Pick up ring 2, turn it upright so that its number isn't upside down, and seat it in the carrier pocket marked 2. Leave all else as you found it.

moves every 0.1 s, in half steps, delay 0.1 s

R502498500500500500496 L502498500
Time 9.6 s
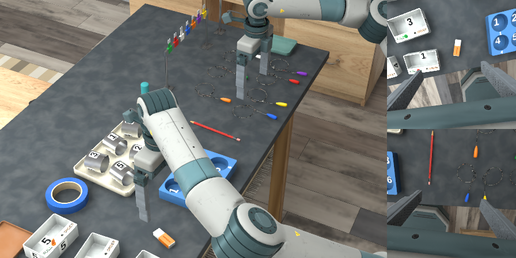C540 R540779627500600500553500585128e624726629 L480771508500600500552500585128e523719435

R486498488500500502500
R460498471503498506495
R431500453505498509500
R406500439506496511494
R395502430506496513500
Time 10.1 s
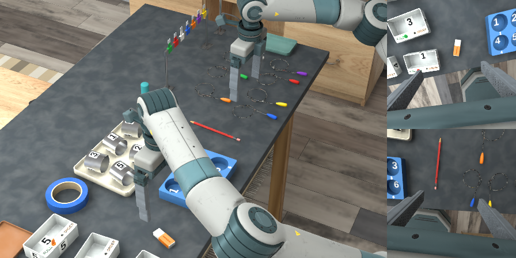C540 R532779623497600502552500585113e620726626 L480771508500600500552500585128e523719435

R389502427508496515493
R387504427508496517500e418510421
R385506427509494519492e419512416
R385508429509494519500
R385510429509494521491
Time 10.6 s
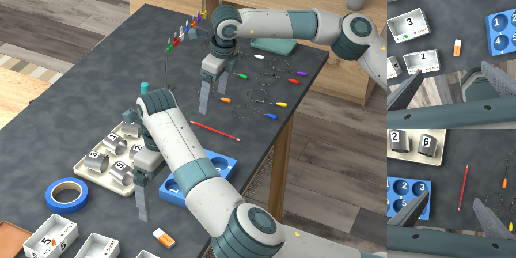C540 R508780607487599507549501587098e603727611 L480771507500600500552500585128e523719435

R385512431511494523500
R384516434512494525489
R384520436514492526500
R384526438514492528490
R387536443517490532500
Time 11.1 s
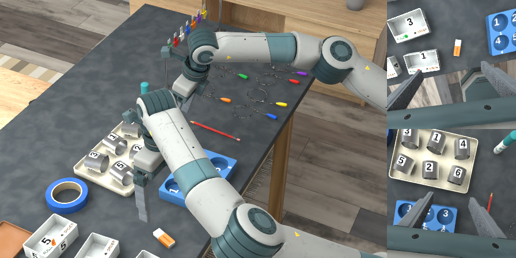C540 R483783593471595513545501589068e588733593 L480771507500600500552500585128e523719435

R390546451517490536500
R408552467517490536500
R433550481515490534500
R463536493512492525500
R484520500506494515500
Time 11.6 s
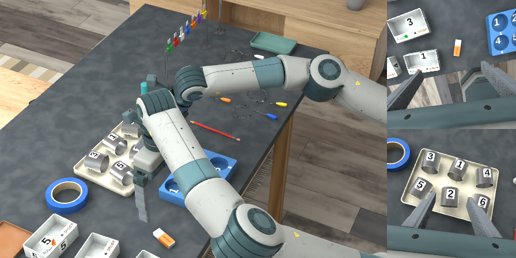C540 R463794585450584521539500592068e581741584 L480771507500600500552500585128e523719435

hold
hold
R504498499
hold
R504502501
R501524504
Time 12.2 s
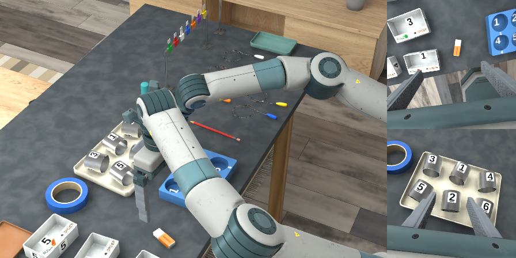C540 R462795585446581521537500593068e582741587 L480771507500600500552500585128e523719435

R499548508
R495566509
R493568509
R495556507
R496544503
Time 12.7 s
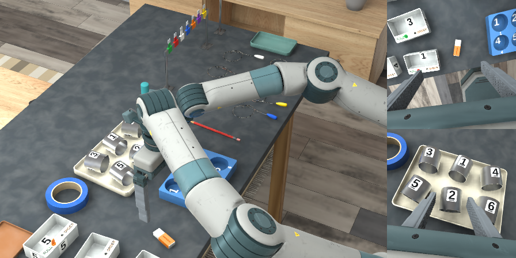C540 R461805586446581521537500593068e581746589 L480771507500600500552500585128e523719435

hold
R502510500
hold
R504498501500500500460
R504498501500500500460
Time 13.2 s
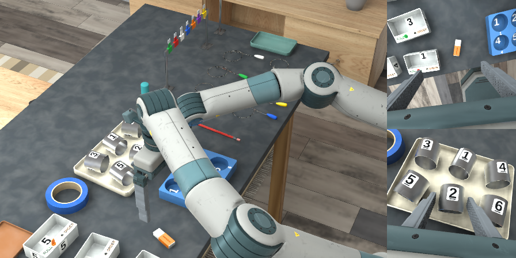C540 R460811586446581521537500593068e580750589 L480771507500600500552500585128e523719435

R502498502500500500460
R502498500500500500490
R502498500500500500490
R504498499500500500490
hold
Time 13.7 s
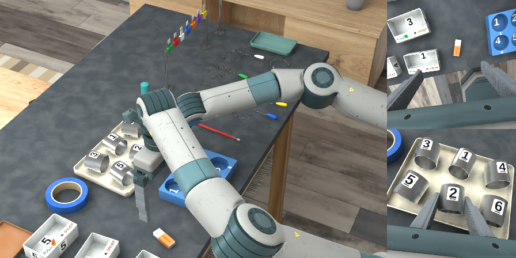C540 R460811586446581522537500593052e580750588 L480771507500600500552500585128e523719435

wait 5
R506496501
R508496501
hold
hold
hold
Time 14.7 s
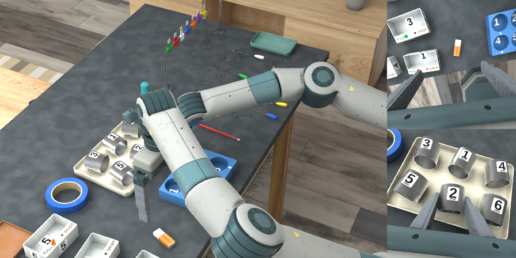C540 R460811586446581521537500593052e580749589 L480771507500600500552500585128e523719435

R508472499e501486494 L504496530509504495493
R512446496501498504500 L506496560517510490483
R517422492500490512500 L509496590526516484500
R522412487497480523500 L513496605531520479490
R528412484496472531500 L514496611535520477500
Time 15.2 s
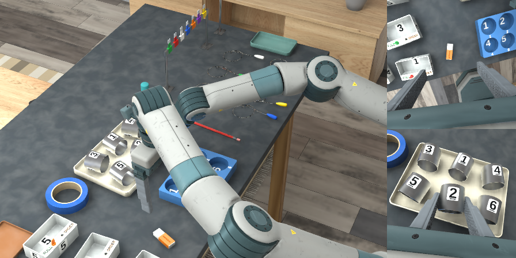C540 R461804586444580521535500594052e583744591 L480771515505600508556491582111e522721439

R535416479497466535500 L516496611537520477489e477542566
R543426474497464537500 L517498607537520477500e479542566
R550432471497464537500 L519498602537520479490
R558442468495466537500 L522500596537520479500
R566452464495466535500 L523500592537520479490
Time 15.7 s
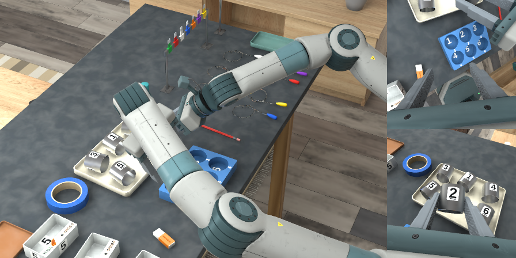C540 R468788582423564505513507599052e598733610 L483770538525592530563461567080e517729452

R575462461497466535500 L527502587537522477500
R581470460497464535500 L528502583537522477500
R591480457497464537500 L529504579535520477500
R595488456497466537500 L530504572535520477500
R589494459497470533500 L529506561531518479500
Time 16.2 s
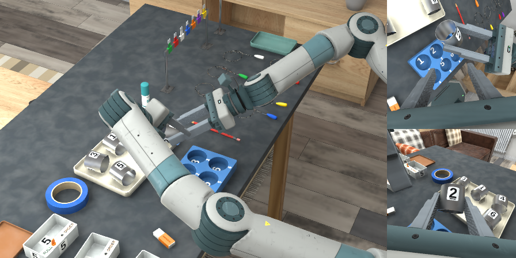C540 R483780574411542483486509599052e615738629 L488771556545576547563436543070e513741463

R576498467498476527500 L525504547526514484500e493560548
R550500479499484518500 L516502526517508490500
R527500488 L510500511509504495500
hold
hold
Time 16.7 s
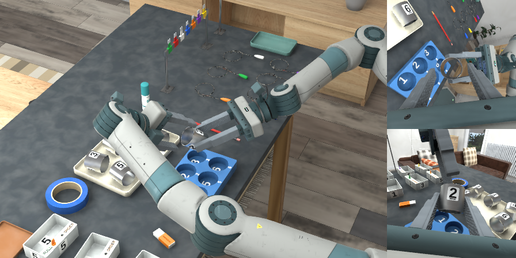C540 R497780568409526469469506595052e625755642 L492772565558562553559423526070e512751471

hold
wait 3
R500498498 L506496497
hold
hold
R502498498
